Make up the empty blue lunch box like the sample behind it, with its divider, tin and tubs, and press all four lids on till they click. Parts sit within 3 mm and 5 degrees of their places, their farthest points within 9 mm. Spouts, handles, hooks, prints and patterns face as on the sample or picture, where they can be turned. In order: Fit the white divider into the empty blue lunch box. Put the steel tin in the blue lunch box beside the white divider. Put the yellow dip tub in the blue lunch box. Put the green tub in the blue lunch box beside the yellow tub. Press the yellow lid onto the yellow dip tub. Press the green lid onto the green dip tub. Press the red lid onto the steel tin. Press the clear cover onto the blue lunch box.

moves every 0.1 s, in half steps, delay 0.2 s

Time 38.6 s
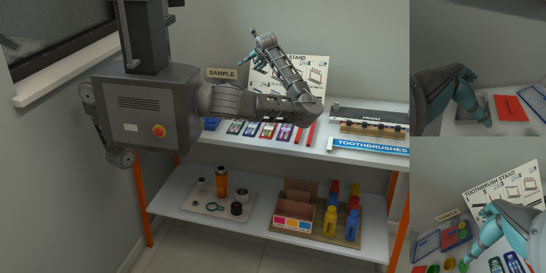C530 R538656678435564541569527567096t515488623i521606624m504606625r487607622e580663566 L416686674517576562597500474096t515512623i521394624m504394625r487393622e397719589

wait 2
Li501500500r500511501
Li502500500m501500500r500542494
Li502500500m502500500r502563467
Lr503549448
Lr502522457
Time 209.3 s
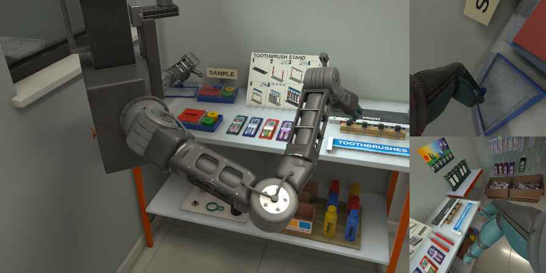C530 R589633516491564577596527488096t515488623i521606624m504606625r487607622e528641413 L449707749443582508486500401001t515465624i516443626m507457574r490460565e437656638

Lm500500497r500500497
Lm500500497r500500497
Lm500500497
Lm500500497r500499498
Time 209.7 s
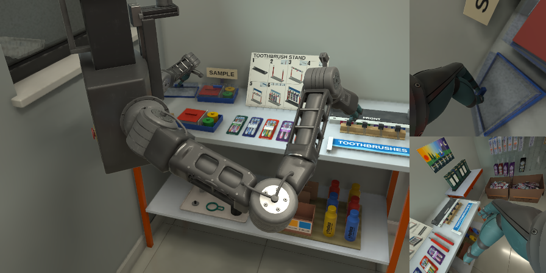C530 R589633516491564577596527488096t515488623i521606624m504606625r487607622e528641413 L449707748443582508486500401001t515465624i516442625m507456569r490460560e437656638

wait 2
L500496500
L500482500
L502464498
L503446493
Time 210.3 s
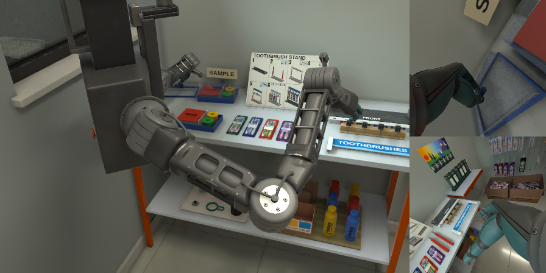C530 R589633516491564576596527488096t515488623i521606624m504606625r487607622e528641413 L449706748443582508486500401001t516465624i516442625m507456566r490459558e437656638

L504436487500502500500i501506498m500499499r500499499
L509436470t500492498i501508498m500499498
L514442451500504500500t500491497i501509497r500499498
L523458429500504500500t501489497i502511497m500500498
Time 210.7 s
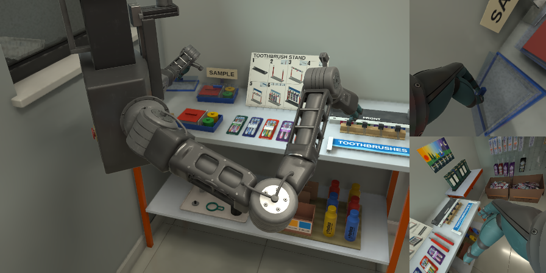C530 R589633516491564577596527488096t515488623i521606624m504606625r487607622e528641413 L450695747443582509485500401001t516465624i516442625m507456565r490458558e434659637

L526472414500506500500t501488496i502512496
L532486401498506500500t501487495i502513495
L533496393498506500500
L534500391498506500500
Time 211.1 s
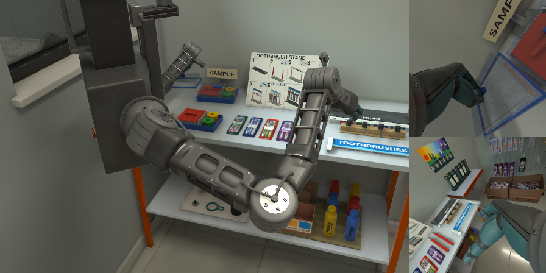C530 R589633516491564576596527488096t515488623i521606624m504606625r487607622e528641413 L454687732444582512481501402001t515464624i516443626m507455563r490457556e430669630

L534502389500506502500
L534500391500506502500
L536502390498506500500
L534500391498506500500e488530455
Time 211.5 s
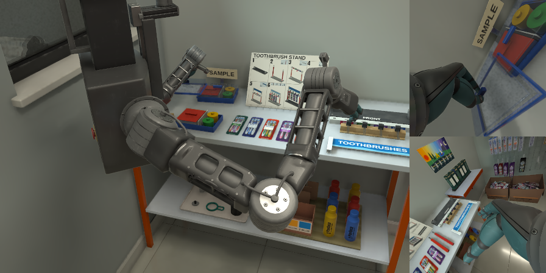C530 R589633516491564576596527488096t515488623i521606624m504606625r487607622e528641413 L461687709444582515476501403000t515465624i516443625m507455563r490457556e426680619

L536500390498506500500
L534500391500506500500
L536502390500506500500
L536502389498508500500e511526443
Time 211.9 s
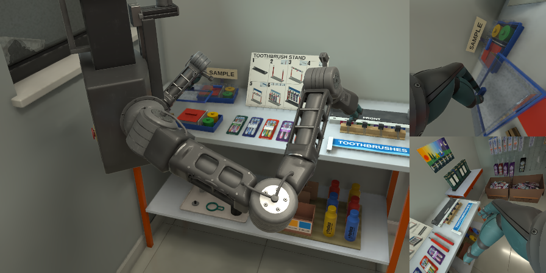C530 R589633516491564576596527488096t515488623i521606624m504606625r487607622e528641413 L468686687445582517471501404000t515465624i516443625m507455563r490457556e423687609

L537502392498508500500e528528424
L532508401e524524427
L529514416500504500500e509516446
L516522449
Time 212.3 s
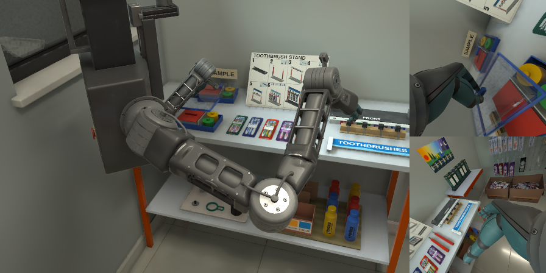C530 R589633516491564576596527488096t515488623i521606624m504606625r487607622e528641413 L477687662446582520466501406000t515465624i516443625m507455563r490457556e426694593

L506524477
L503518493
hold
hold
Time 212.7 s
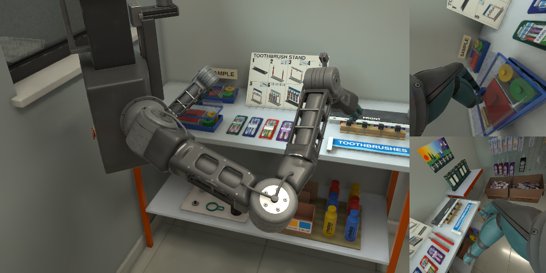C530 R589633516491564576596527488096t515488623i521606624m504606625r487607622e528641413 L479691655447582521465501406000t515465624i516443625m507455563r490457556e425695588

hold
Lt502487496
L500502500
L500510500502500500500
L500522500504500501500
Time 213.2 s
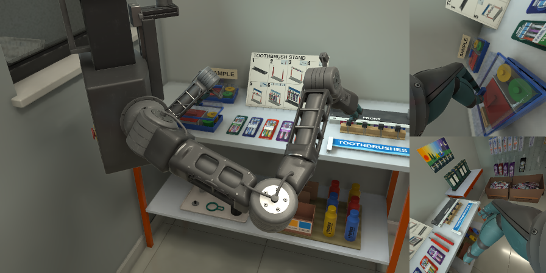C530 R589633516491564577596527488096t515488623i521606624m504606625r487607622e528641413 L479692655447582520465501406001t515465624i516443625m507455563r490457556e425695588

L500526500
L500526500502500500500
L500522500
L500520500
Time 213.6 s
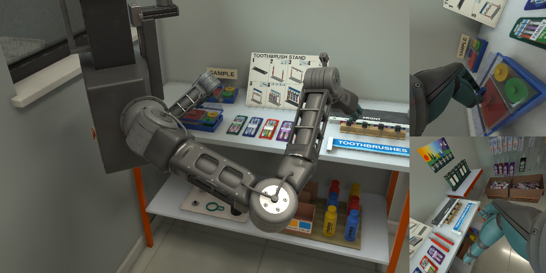C530 R589633516491564576596527488096t515488623i521606624m504606625r487607622e528641413 L479696655446581522465502406001t515465624i516443625m507455563r490457556e423696586

L500514500t502489497i502510497r500499499
L500506500t501493498i501506498
Lt501491498i501508498
Lt501490497i501510496
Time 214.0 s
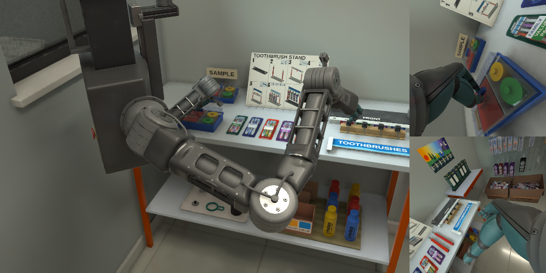C530 R589633516491564576596527488096t515488623i521606624m504606625r487607622e528641413 L479699655446581522465503406001t516465624i516443625m507455563r490457556e422696585

Lt502488496i502512495
L500500500500502500500t502487496i503513495
L500502500500504502500i502513495
L500508500
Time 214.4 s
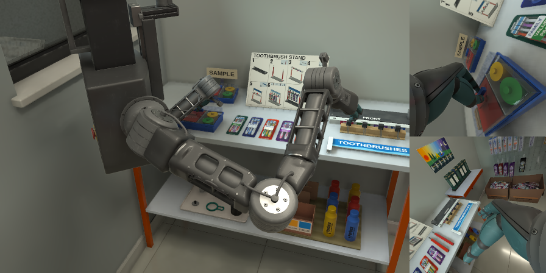C530 R589633516491564577596527488096t515488623i521606624m504606625r487607622e528641413 L479699655446581522465503406001t516465624i516443625m507455563r490456555e421696585

L500516500
L500522498
L499526496
L499534492e483500497
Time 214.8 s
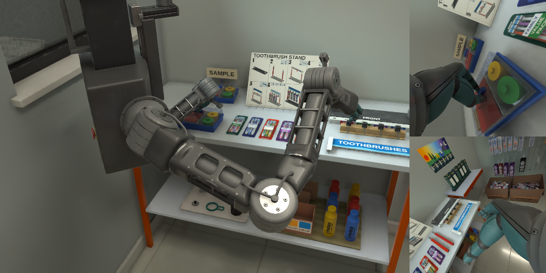C530 R589633516491564577596527488096t515488623i521606624m504606625r487607622e528641413 L479702655446581524463503407000t515464624i516443625m507455563r490456555e420696584

L496542490e476500502
L496542490t502487495e478502502
Le483504497
L496534490e484502503
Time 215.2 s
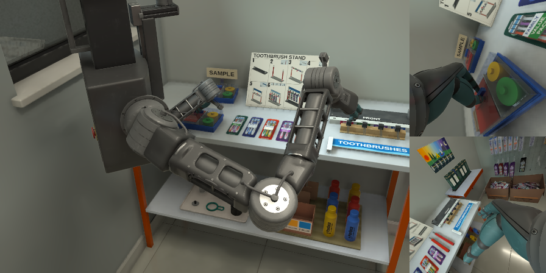C530 R589633517491564577596527488096t515488623i521606624m504606625r487607622e528641413 L479702655446581525464505407001t513465624i516444625m507455563r490456555e419696585

L497524492e486498511
L497514494e490498512
L497504496
L498496498
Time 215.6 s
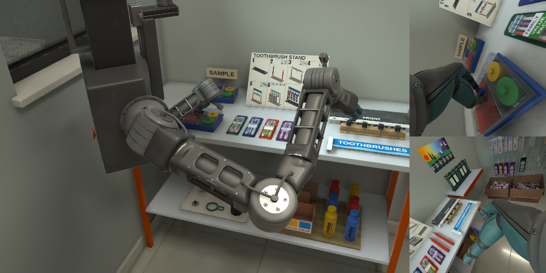C530 R589633517491564577596527488096t515488623i521606624m504606625r487607622e528641413 L479702655446581525464505407001t514465624i516444625m507455563r490456555e418695588

L498488500
L498488500
L500490502
hold
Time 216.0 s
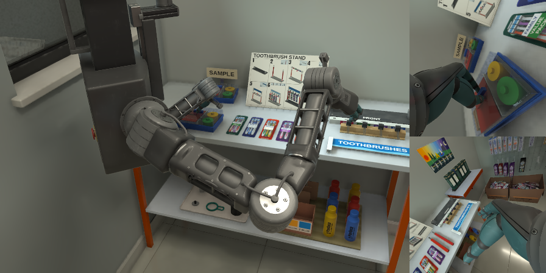C530 R589633516491564576596527488096t515488623i521606624m504606625r487607622e528641413 L479701655446581524463503407000t515465623i516443625m507455563r490456555e418695589

hold
Lt500488496i502514495
hold
hold
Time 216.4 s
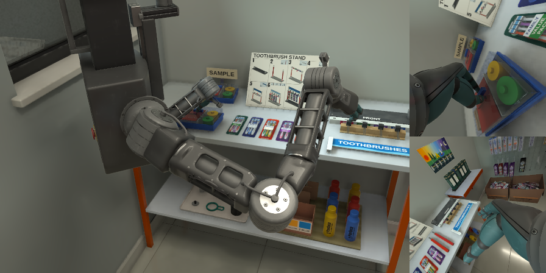C530 R589633516491564576596527488096t515488623i521606624m504606625r487607622e528641413 L479700655446581523463502407000t515465623i516443625m507455563r490456555e418695589

hold
hold
L500506500
L500512498
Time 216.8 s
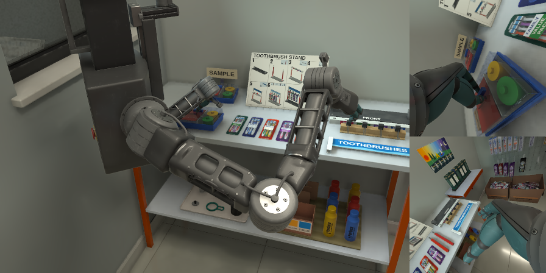C530 R589633516491564576596527488096t515488623i521606624m504606625r487607622e528641413 L479700655446581523463503407001t515465624i516443625m507455563r490456555e418695589

L500510498
hold
hold
hold
Lt500490497i502510496
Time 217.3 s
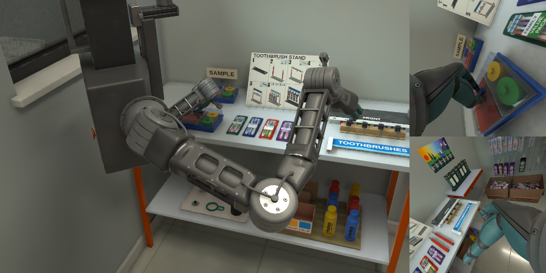C530 R589633516491564577596527488096t515488623i521606624m504606625r487607622e528641413 L479702655446581524463503407002t515466624i516443625m507455563r490456555e418695588

Lt500497499i501504499
Lt500501500i500499500
Lt500503500i499497500
Lt500505500i499495500
Lt500511500i499488500m500500502r500502504
Lt501512500i499487500m500501507r500501505
Lt501511501m500501505r500501505
Lt502508501i500499500m499500506r500501506
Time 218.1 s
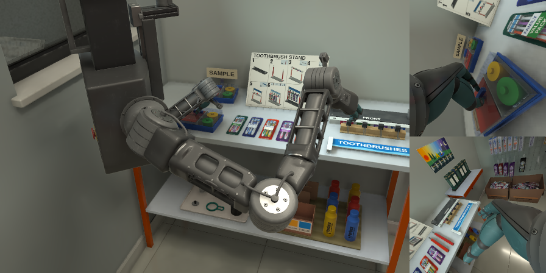C530 R589633516491564577596527488096t515488623i521606624m504606625r487607622e528641413 L479702655446581524463503407013t514473624i515434625m507455564r490458557e418695588

Lm499500505
Lm500500502r500501504
Lt502502500m500500502r500501502
Lm500500502
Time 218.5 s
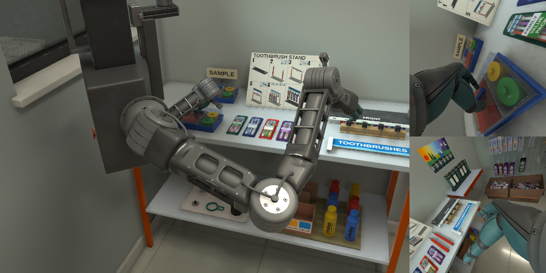C530 R589633516491564577596527488096t515488623i521606624m504606625r487607622e528641413 L479702655446581523463503407021t514480624i515430625m506457572r490459565e418695588

Lt503501500
Lt503500501
hold
Lt503499501
hold
Lt503499500
Lt503498500
L498500500
L500484500t504498500
L498464500t504497500
L495442495t500497500
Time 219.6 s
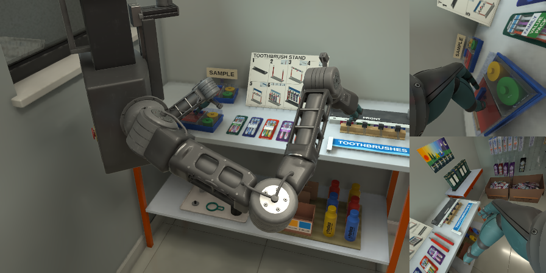C530 R589633516491564577596527488096t515488623i521606624m504606625r487607622e528641413 L479701655446581523463502407020t515478625i515430625m506457574r490460566e418695589

L487430486t498498500
L478424475t497500500e517498503
L471424470e514500502
L475436472e514500502
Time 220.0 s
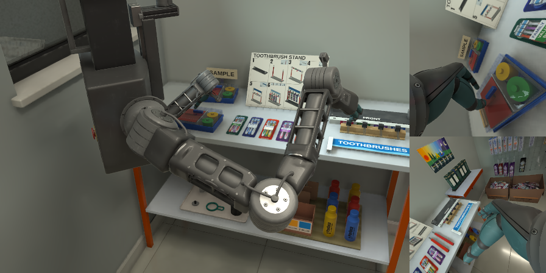C530 R589633516491564577596527488096t515488623i521606624m504606625r487607622e528641413 L477689653446581524463503407017t516475625i515430625m506457574r490460566e421695591

L480454479e519502491
L488476488e516502485
L495492495
hold
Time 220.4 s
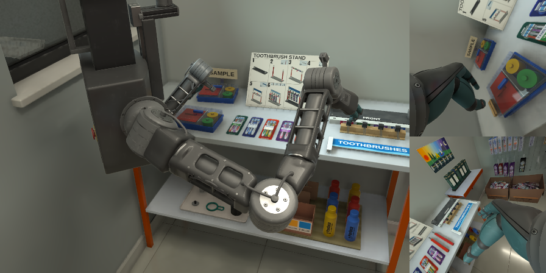C530 R589633516491564577596527488096t515488623i521606624m504606625r487607622e528641413 L472678648447581524463503407017t515476625i515430625m506457574r490460566e424695589

hold
hold
hold
L502500500
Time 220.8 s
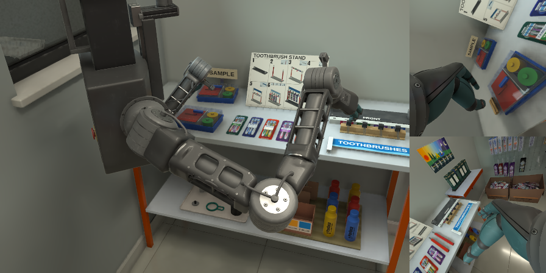C530 R589633516491564577596527488096t515488623i521606624m504606625r487607622e528641413 L472677647446581523463502407017t515476625i515430625m506457574r490460566e424695589

hold
L502500502
hold
L500500500
hold
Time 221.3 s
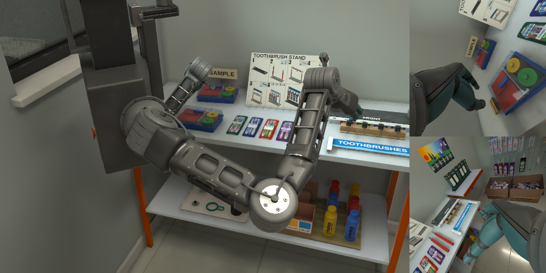C530 R589633516491564577596527488096t515488623i521606624m504606625r487607622e528641413 L472677648446581523463502407017t515476625i515430625m506457574r490460566e425695589

hold
hold
hold
hold
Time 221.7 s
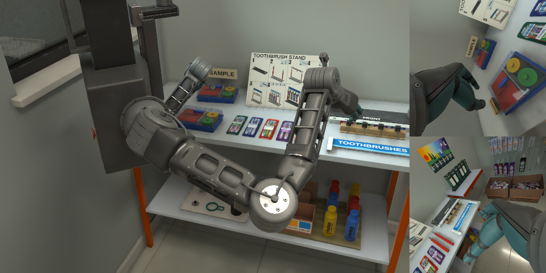C530 R589633516491564577596527488096t515488623i521606624m504606625r487607622e528641413 L472677647446581523463502407017t515476625i515430625m506457574r490460566e425695589

hold
hold
hold
hold
